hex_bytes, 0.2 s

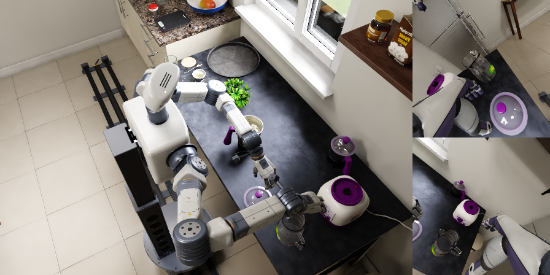R 287 1171 531, 0 100 0, 89 0 46, 96, tips 15 -12 123, 21 106 124, 4 106 125, -13 107 122, -28 104 102. L 185 1413 787, 0 100 0, -60 0 80, 65, tips 15 -7 124, 21 -86 126, 4 -87 125, -12 -87 122, -28 -89 109. Base. Camera 2359, -4 80 59, 100 5 0

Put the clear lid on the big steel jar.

8008008008008008000008008008008008008008008008008008008008008008008577D79867F780188B52C800800800800800800800800800800800800800800800800800800
